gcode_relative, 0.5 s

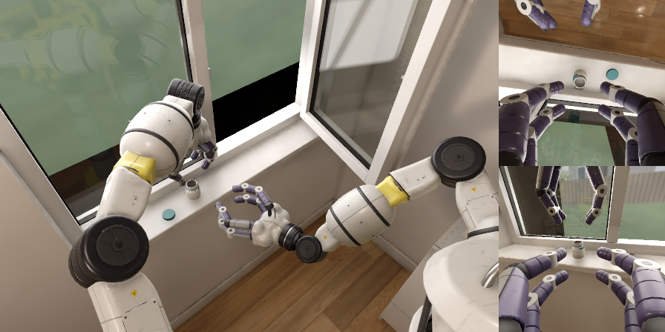R 795 144 72, 82 56 -11, 56 -83 0, 67, tips 29 -46 234, 29 46 234, -29 46 235, -29 -46 234. L 922 260 172, 16 9 -98, -49 87 0, 80, tips 30 53 235, 29 -53 235, -29 -52 235, -29 52 235. Camera 75 298 1038, 66 -21 -72, -31 -95 0

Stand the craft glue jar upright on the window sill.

T1 G91 G1 X0.0 Y0.0 Z0.0 A0.0 B0.0 C0.0 S66.5
T2 G91 G1 X-16.0 Y-6.3 Z19.7 A0.0 B0.0 C0.0 S80.2
